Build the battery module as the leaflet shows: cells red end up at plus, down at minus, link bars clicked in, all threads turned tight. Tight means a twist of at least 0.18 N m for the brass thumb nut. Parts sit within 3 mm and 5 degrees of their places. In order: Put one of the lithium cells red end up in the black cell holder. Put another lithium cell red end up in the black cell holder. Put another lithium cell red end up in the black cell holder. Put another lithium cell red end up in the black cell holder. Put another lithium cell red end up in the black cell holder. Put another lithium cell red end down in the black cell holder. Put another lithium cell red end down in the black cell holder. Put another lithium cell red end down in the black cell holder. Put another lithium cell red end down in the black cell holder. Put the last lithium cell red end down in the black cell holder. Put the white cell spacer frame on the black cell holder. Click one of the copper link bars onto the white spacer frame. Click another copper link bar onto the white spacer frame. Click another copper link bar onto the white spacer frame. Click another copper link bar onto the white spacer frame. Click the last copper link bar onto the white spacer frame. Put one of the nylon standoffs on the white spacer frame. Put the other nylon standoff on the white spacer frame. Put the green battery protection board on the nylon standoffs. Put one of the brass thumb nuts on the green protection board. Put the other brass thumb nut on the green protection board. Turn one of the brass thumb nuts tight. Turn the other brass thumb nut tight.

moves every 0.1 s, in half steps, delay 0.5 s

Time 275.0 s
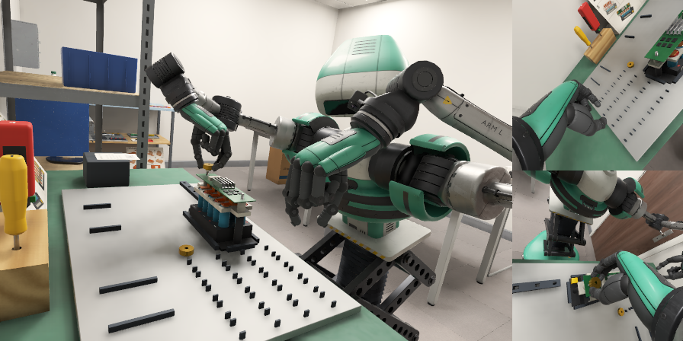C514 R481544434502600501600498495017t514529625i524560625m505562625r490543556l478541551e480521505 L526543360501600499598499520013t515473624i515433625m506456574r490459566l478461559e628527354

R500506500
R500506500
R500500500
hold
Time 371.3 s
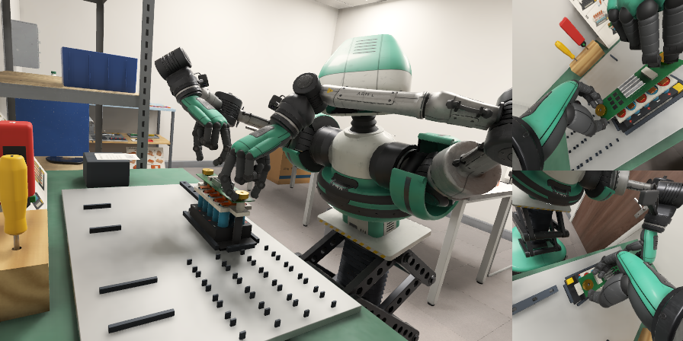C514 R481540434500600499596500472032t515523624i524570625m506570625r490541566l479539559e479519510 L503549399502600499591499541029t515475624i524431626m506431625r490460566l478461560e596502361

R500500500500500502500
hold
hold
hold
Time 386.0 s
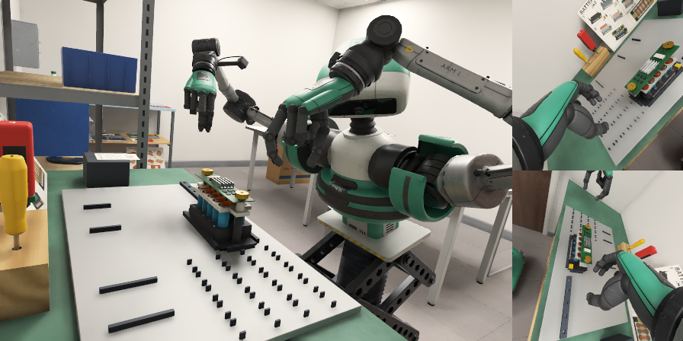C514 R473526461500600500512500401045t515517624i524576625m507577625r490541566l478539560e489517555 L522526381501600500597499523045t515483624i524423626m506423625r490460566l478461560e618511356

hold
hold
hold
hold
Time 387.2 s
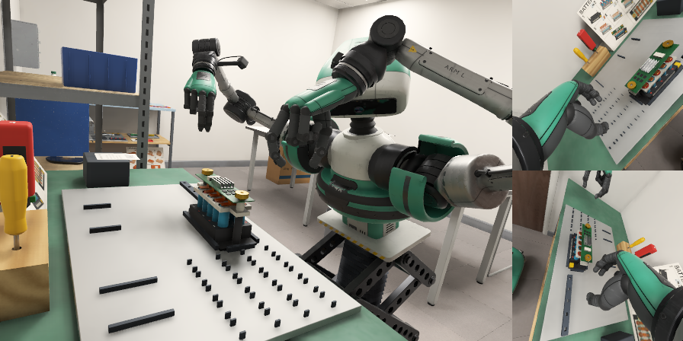C514 R473526461500600501512500401045t515517624i524576625m507577625r490541566l478539560e489517554 L522526381501600500597499523045t515483624i524423626m506423625r490460566l478461560e618511356

done
